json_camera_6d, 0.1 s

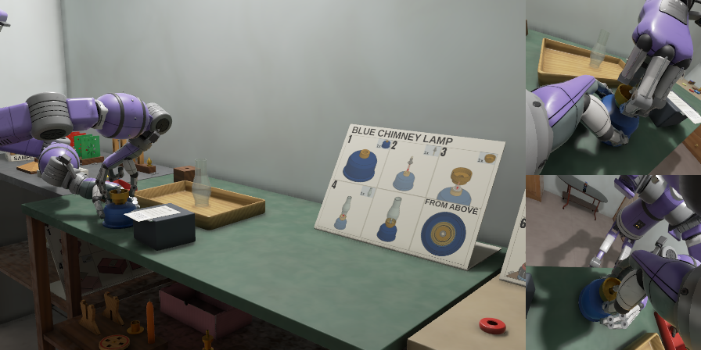R -385 48 1552, 1 98 22, -99 4 -16, 46, tips 14 16 124, 24 76 125, 6 77 125, -10 42 58. L -392 100 1572, 49 68 -54, -81 13 -58, 79, tips 15 -2 125, 24 -96 126, 6 -96 125, -10 -43 56. Base. Camera 482, 0 -97 -22
{"right": {"position": [-0.385, 0.048, 1.552], "rotation": [0.163, 0.216, -0.963, -0.987, 0.042, -0.158], "gripper": 0.046, "thumb": [0.014, 0.016, 0.124], "index": [0.024, 0.076, 0.125], "middle": [0.006, 0.077, 0.125], "ring": [-0.010, 0.042, 0.058]}, "left": {"position": [-0.392, 0.100, 1.572], "rotation": [0.324, -0.719, -0.615, -0.808, 0.128, -0.575], "gripper": 0.079, "thumb": [0.015, -0.002, 0.125], "index": [0.024, -0.096, 0.126], "middle": [0.006, -0.096, 0.125], "ring": [-0.010, -0.043, 0.056]}, "base": [0.000, 0.000, 0.000]}

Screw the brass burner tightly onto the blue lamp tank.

{"right": {"position": [-0.386, 0.048, 1.552], "rotation": [-0.287, 0.214, -0.934, -0.958, -0.060, 0.281], "gripper": 0.031, "thumb": [0.017, 0.025, 0.123], "index": [0.023, 0.071, 0.125], "middle": [0.006, 0.073, 0.125], "ring": [-0.010, 0.042, 0.058]}, "left": {"position": [-0.392, 0.100, 1.573], "rotation": [0.325, -0.719, -0.614, -0.807, 0.128, -0.577], "gripper": 0.065, "thumb": [0.017, -0.039, 0.121], "index": [0.023, -0.077, 0.127], "middle": [0.006, -0.077, 0.123], "ring": [-0.010, -0.043, 0.056]}, "base": [0.000, 0.000, 0.000]}
